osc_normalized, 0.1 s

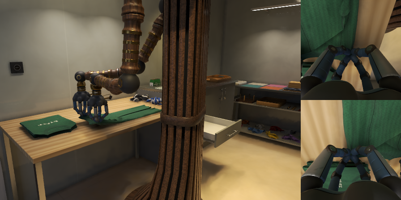R 650 6 863, 0 0 -100, -43 90 0, 6, tips 0 -13 174, 14 0 173, 0 12 173, -9 -3 171. L 463 71 863, 0 0 -100, -90 -43 0, 6, tips 0 14 174, 13 1 173, -2 -12 172, -10 -1 171. Base. Camera -429 1182 1319, 40 -89 -22, -91 -41 0

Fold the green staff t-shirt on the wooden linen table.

[0.000, 0.000, 0.000, 0.000, 0.000, 0.000, 1.00, 0.000, 0.000, 0.000, 0.000, 0.000, 0.000, 0.000, 0.000, 0.000, 0.000, 0.000, 0.000, 0.000, 0.000, 0.000, 0.000, 0.000, 0.000, 1.00, 0.000, 0.000, 0.000, 0.000, 0.000, 0.000, 0.000, 0.000, 0.000, 0.000, 0.000, 0.000, 0.000, 0.000, 0.000]
